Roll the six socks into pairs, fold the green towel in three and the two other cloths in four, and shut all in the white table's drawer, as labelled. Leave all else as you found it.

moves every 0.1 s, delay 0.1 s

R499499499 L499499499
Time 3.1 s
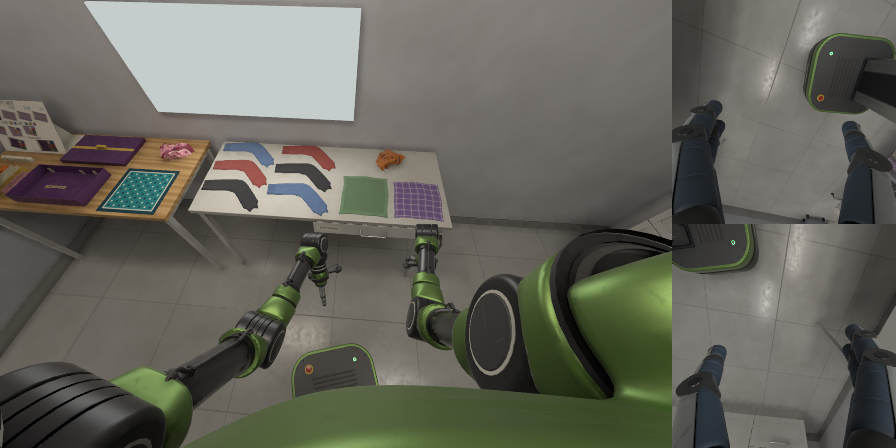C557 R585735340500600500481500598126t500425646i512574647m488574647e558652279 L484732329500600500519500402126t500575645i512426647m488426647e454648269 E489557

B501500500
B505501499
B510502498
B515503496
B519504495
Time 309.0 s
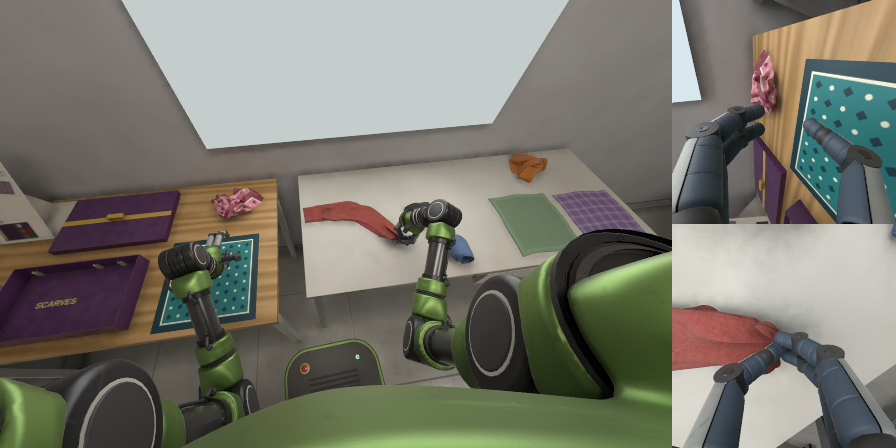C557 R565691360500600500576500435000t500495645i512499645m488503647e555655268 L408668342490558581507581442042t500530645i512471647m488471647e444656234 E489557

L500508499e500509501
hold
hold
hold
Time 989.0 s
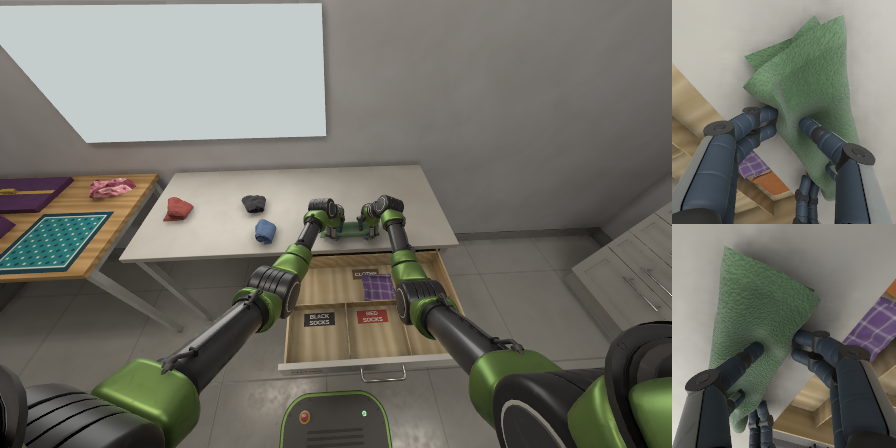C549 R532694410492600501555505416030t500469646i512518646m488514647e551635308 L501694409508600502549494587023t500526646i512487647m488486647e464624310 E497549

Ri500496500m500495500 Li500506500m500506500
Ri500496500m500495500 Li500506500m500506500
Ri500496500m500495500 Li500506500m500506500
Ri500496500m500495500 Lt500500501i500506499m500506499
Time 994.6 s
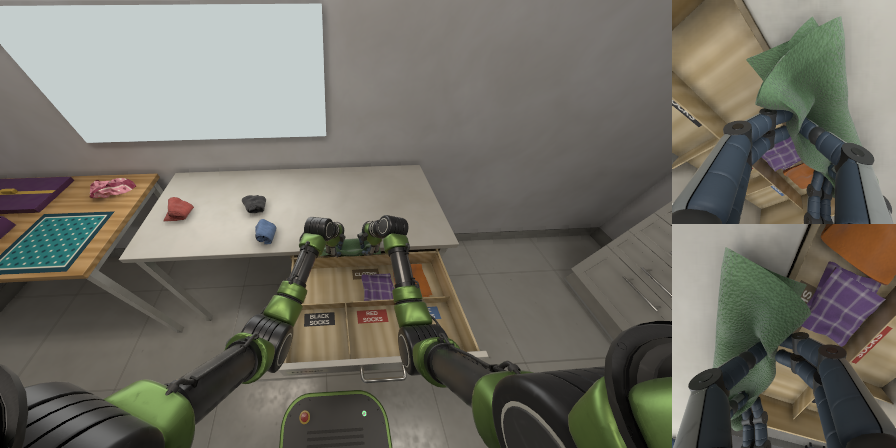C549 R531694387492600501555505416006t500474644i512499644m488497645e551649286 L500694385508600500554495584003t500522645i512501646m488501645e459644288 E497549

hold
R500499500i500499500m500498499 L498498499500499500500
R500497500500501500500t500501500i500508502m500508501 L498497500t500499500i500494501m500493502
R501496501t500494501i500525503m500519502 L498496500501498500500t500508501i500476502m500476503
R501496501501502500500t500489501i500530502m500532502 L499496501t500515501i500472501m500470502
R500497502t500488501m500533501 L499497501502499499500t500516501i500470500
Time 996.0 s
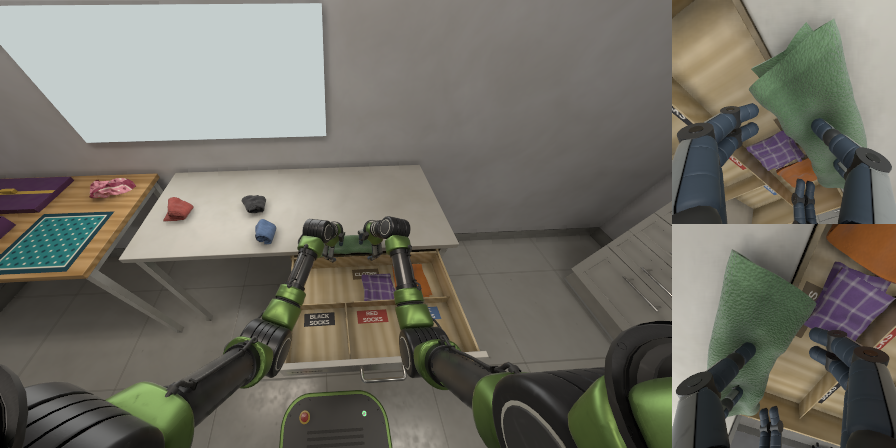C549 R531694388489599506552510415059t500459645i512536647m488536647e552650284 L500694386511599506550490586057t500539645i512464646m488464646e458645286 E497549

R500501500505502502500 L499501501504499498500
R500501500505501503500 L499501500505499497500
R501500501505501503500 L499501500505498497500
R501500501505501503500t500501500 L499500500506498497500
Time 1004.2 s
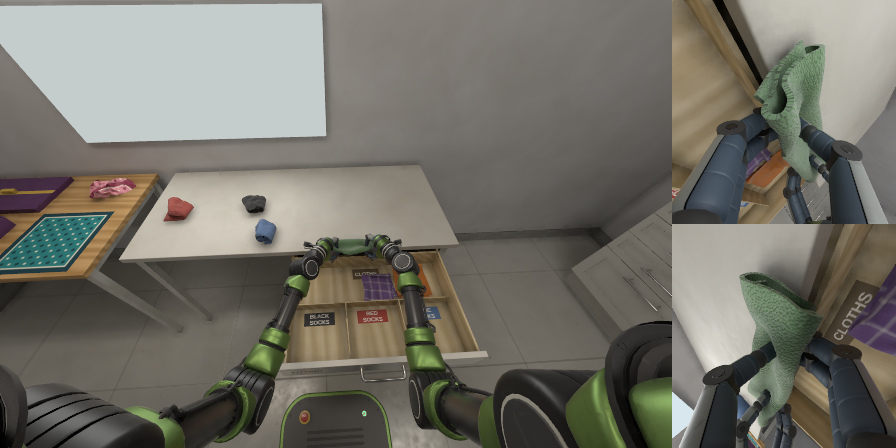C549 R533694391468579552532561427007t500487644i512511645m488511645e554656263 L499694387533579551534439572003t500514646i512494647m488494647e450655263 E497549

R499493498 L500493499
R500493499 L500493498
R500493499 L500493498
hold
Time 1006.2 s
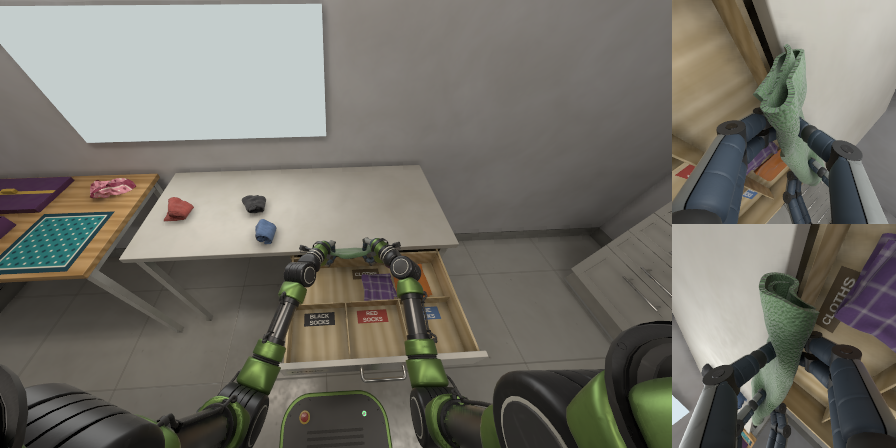C548 R529690382469581550536558427007t500487644i512511645m488511645e554657255 L495690379530581550534442574003t500514646i512494647m488494647e448657255 E497549

R482507487 L482508487498500501500
R481509489498500499500 L481509489498500501500
R481511491498500499500 L481511491498500501500
R481513494498500499500 L481513494498500501500
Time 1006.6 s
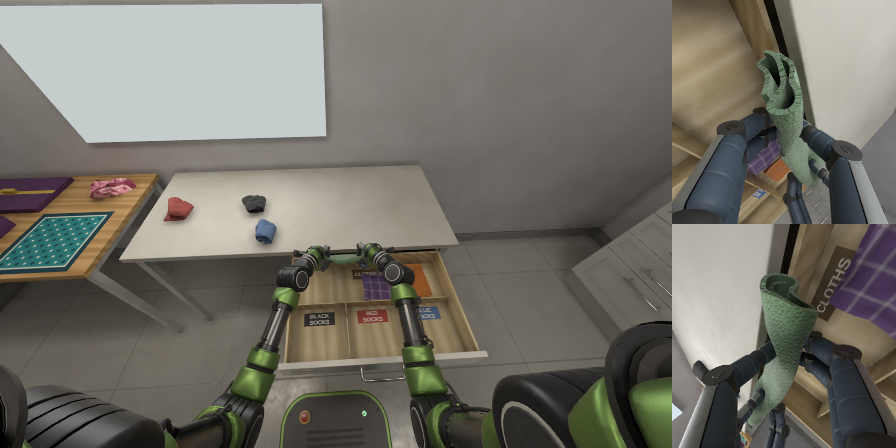C548 R523692378470583548537556426007t500487644i512511646m488511645e554658252 L489692375529583548535444575003t500514646i512494647m488494647e446657251 E497549

R482514496498500499500 L482514496498500501500
R483515497 L483516497
R483516497498500499500 L484517497499500501500
R485518497i500493497 L485518498499500501500
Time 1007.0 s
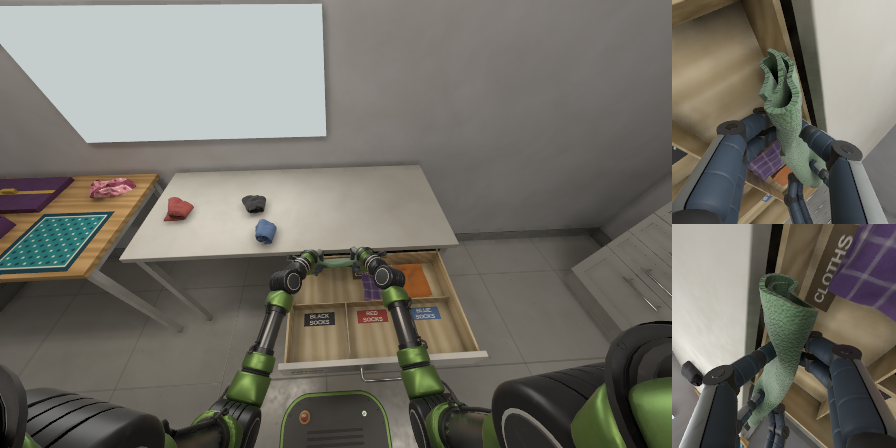C548 R517697376471584546538554425007t500487644i512511646m488511645e553658252 L483697373528584546536446576003t500514646i512494647m488494647e445657249 E497549

R486518498 L486519498498500501500
R489520498499500499500 L488520498498500501500
R491521499 L490521499
R493522499498500499500 L493521499499500501500
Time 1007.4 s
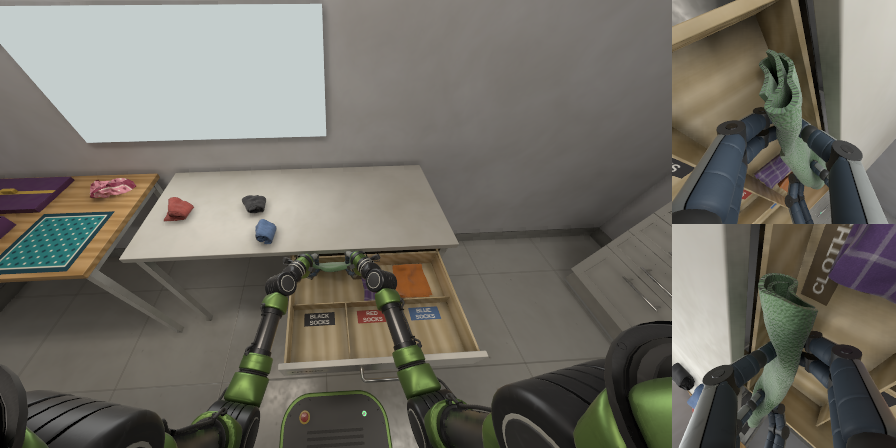C548 R512704376472585544539552424006t500487643i512511645m488511645e553657254 L478705373527585545536448577003t500514646i512494647m488494647e445657249 E497549

R495521499 L495521499499500501500
R496518499 L496518499499500501500
R498513499499499499500 L498513499499500501500
R499507499 L499507499
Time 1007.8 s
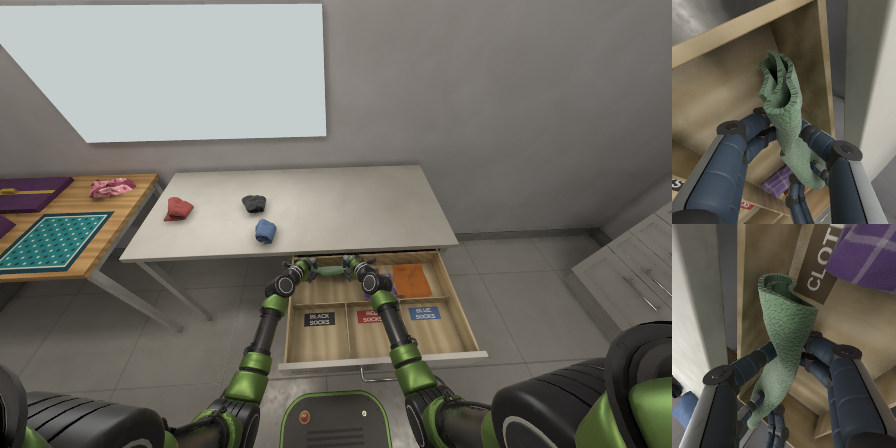C548 R510711375473586543539550423006t500487643i512511645m488511645e552657255 L476711373527586544537449578003t500514646i512494647m488494647e445657250 E497549

Rt500509497
R500501499500500500500
L500500499
Rm500493498
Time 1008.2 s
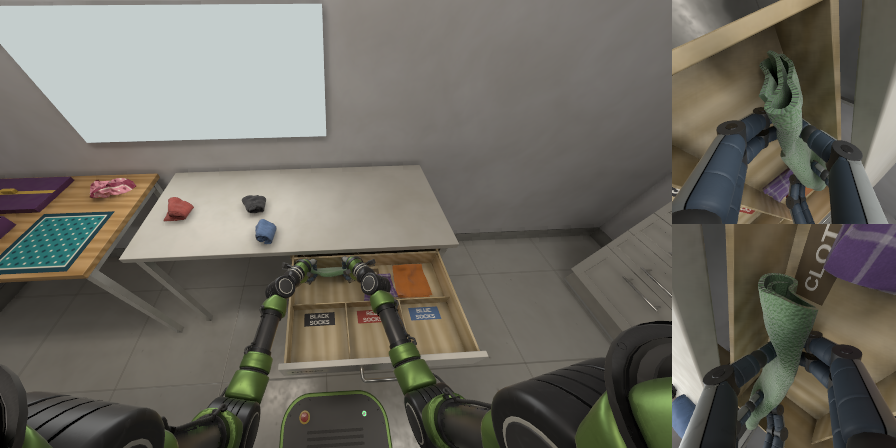C548 R510713375473587542540550423006t500488644i512512646m488511645e552657256 L476713372526586543537450578003t500514646i512494647m488494647e445657250 E497549

R500499499i500492497
hold
R500499500 L500499500
R500500502501500501500t500509496 L500500503501500499500
R500503504 L499503504502500499500
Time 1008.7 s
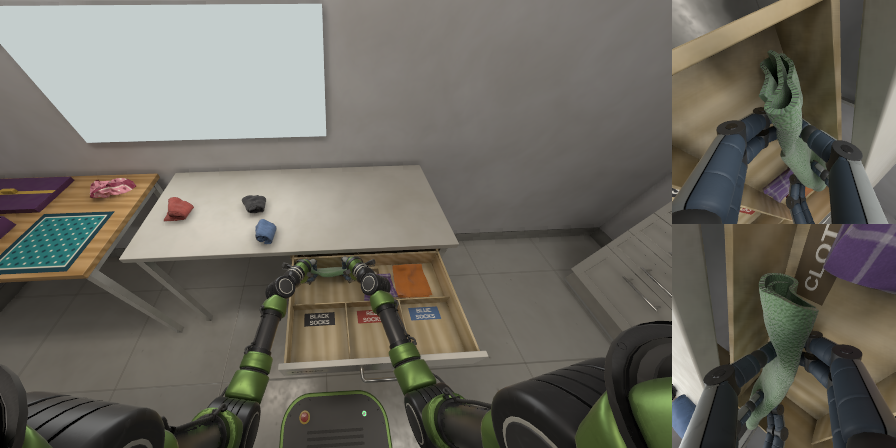C548 R510713376473587542540550423006t500488644i512512646m488511646e552657256 L476713373526586543537450578003t500514646i512494647m488494647e445657251 E497549

R501507503502501501500 L499507503
R501509499 L499510499
R500511495 L500511495
R500511492500500500500 L500511492
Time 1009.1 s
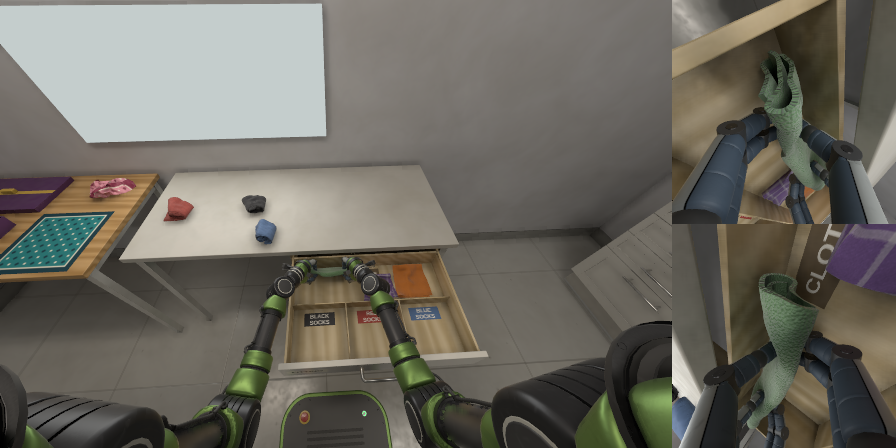C549 R510716376472586544538551423006t500488644i512512646m488511646e552657256 L476716373527586544537448577003t500514646i512494647m488494647e445657251 E497549

R500511490 L501511490
R500511489499499499500 L500511489499500500500
R500510489 L500510489499500501500
R500509489498500499500 L500509489498500501500
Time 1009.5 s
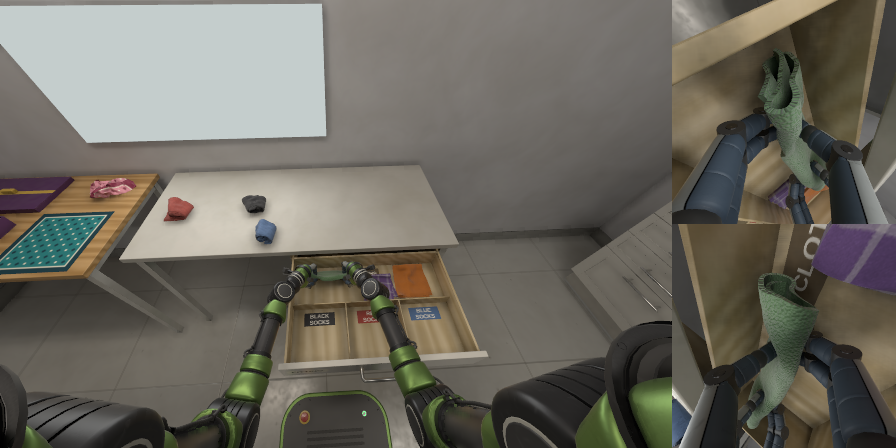C548 R510719373473586543539551423006t500488644i512512646m488511646e552657255 L476719371527586544537449578003t500514646i512494647m488494647e445657250 E497549

R500509489498500499500 L500509489498500501500
R500508488498500499500 L501508488497500501500
R500508488497500498500 L500508487497500502500
R500507488 L500507488497500502500
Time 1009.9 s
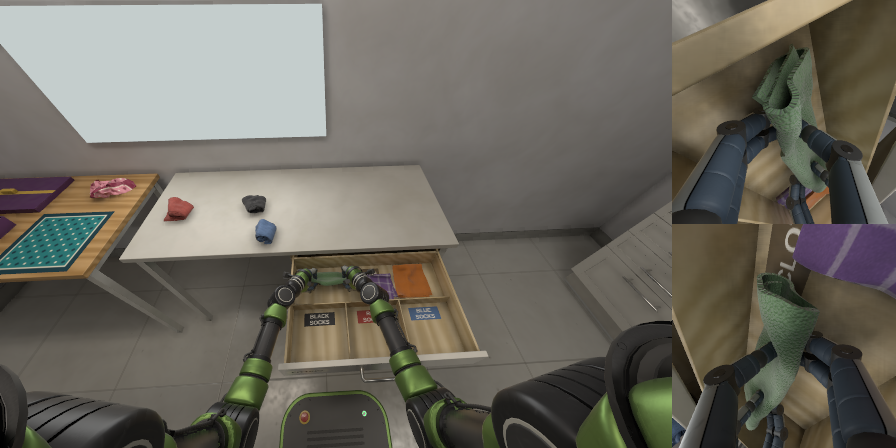C548 R510723369474588541540548422006t500488644i512512646m488511646e553657253 L476723367525588541538452579003t500514646i512494647m488494647e445657248 E497549

R500505490497500498500 L500505490
R500503492 L500503493
R500501496 L500501496499500500500
hold
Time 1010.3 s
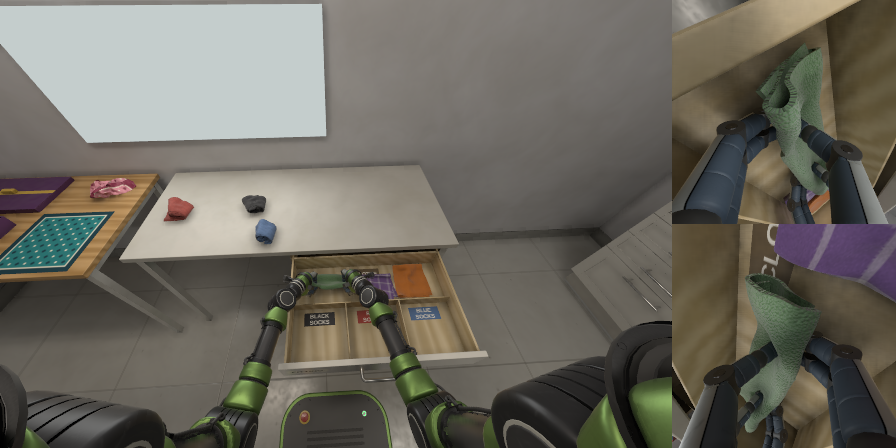C548 R510725367475589538541545421006t500488644i512512646m488511646e553658252 L476725364524589540538454580003t500514646i512494647m488494647e445658246 E497549

L500500499
hold
hold
R500498498498500499500 L502499500499500501500t500484493m500511495
R500498497497500499500t500504498i500496498m500497498 L503498501497500502500t500490495i500506497m500505497
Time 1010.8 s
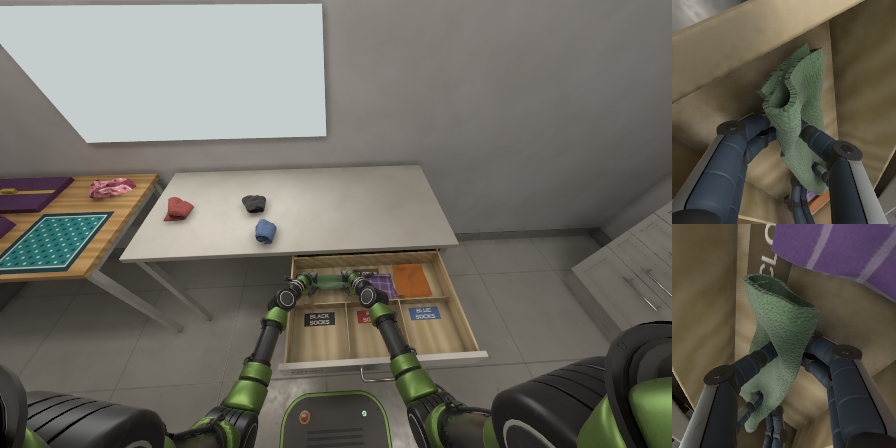C548 R510725367475589538541545421006t500488644i512512646m488511646e553658252 L476725364524589539538454580003t500514646i512494647m488494647e445658246 E497549

R501498496496499498500t500492501i500508500m500509500 L503498501495500503500t500504498i500490499m500490499
R501499495495499497500t500482502i500517501m500518501 L502499499495499503500t500516500i500481500m500478500
R501499496495500497500t500481502i500518501m500519501 L501499497495499503500t500518500i500479500m500476500
R501499495495500497500t500485501i500514501 L501500495495499502500t500516501i500479500
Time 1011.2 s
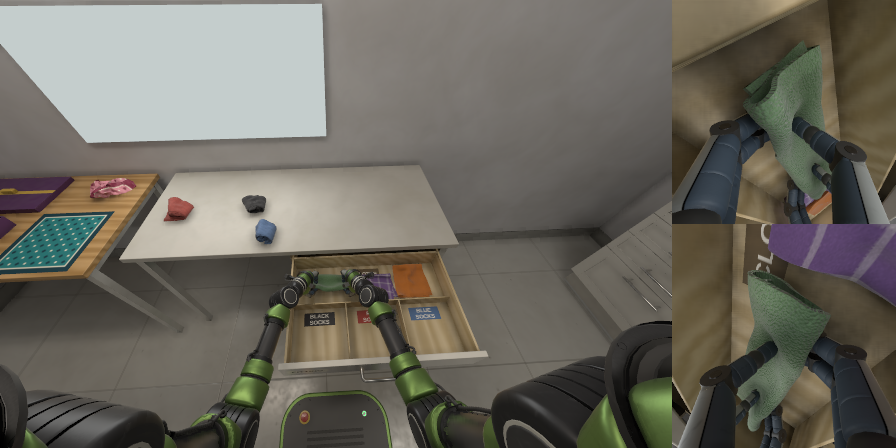C548 R510724366477591534542541419020t500481644i512518646m488518646e553658252 L477724364522591535539459582014t500518645i512487646m488486646e445657248 E497549

R501499495495500497500t500494500i500507500m500506500 L501499495495500502500t500507500i500489500m500491500
R501500495495500497500i500502500 L501499495495499502500m500497500
R501499496495500497500 L501499495494499503500
R502499496495500497500 L501499495494499503500
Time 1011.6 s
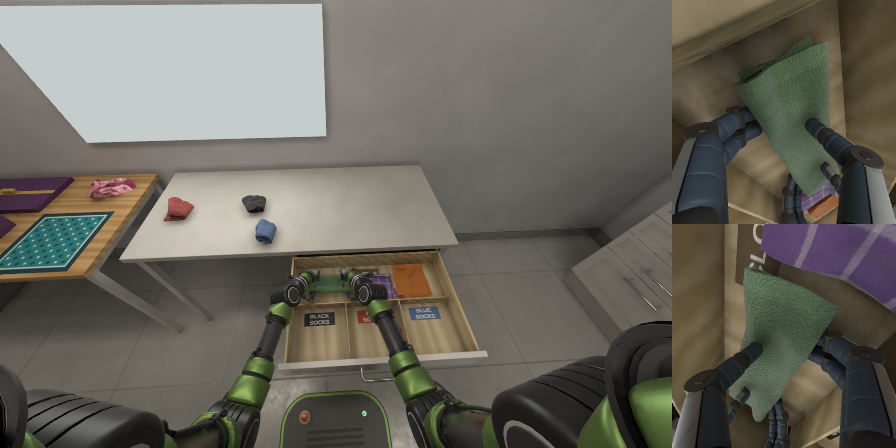C548 R511724364480594528543534417046t500468645i512531647m488531647e552657253 L477725362519594529539465585047t500533646i512469647m488469647e445657249 E497549

R502499495494500497500 L500499496494499503500
R501499495495500497500 L500499496495499503500
R501499495495500497500 L500499496495499502500
R501498496495499497500 L501499495495500502500
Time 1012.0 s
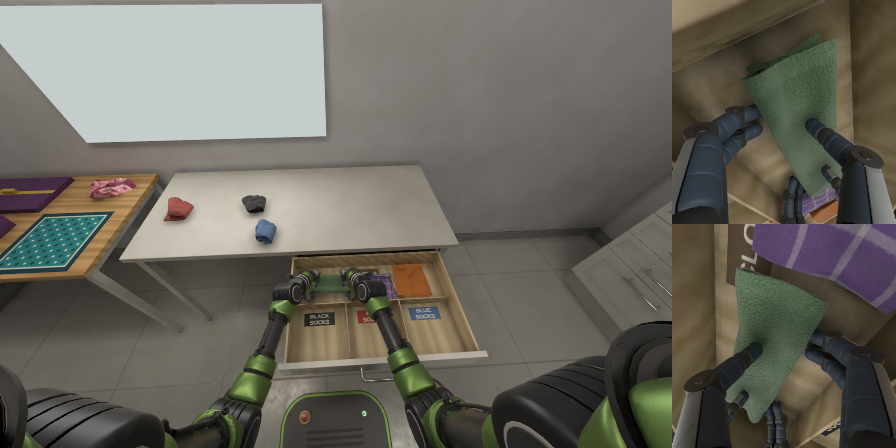C548 R511724363483596523544528415046t500468645i512531647m488531647e552657254 L477725361516596524539472587047t500533646i512469647m488469647e446657250 E497549

R500498497495499498500 L501498495495500502500
R500498498495500498500 L501498495495500503500
R500498498496500498500
hold
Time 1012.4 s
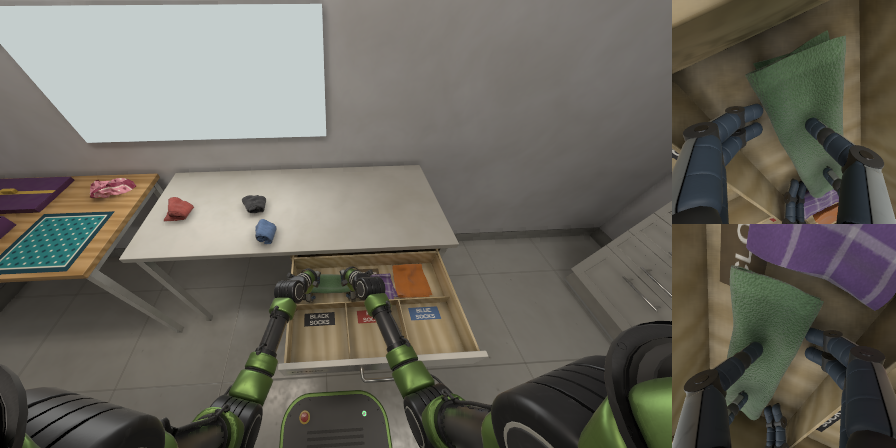C548 R511724362486597518546522414046t500468645i512531647m488531647e552657255 L477724360513597518540478589047t500533646i512469647m488469647e446657251 E497549

hold
hold
R499492499500499500500t500496500i500504500m500505500 L500492499500501500500t500504500i500496500m500496500
R499483498500498500500t500487500i500513500m500513500 L500483498500502500500t500512500i500487500m500488500
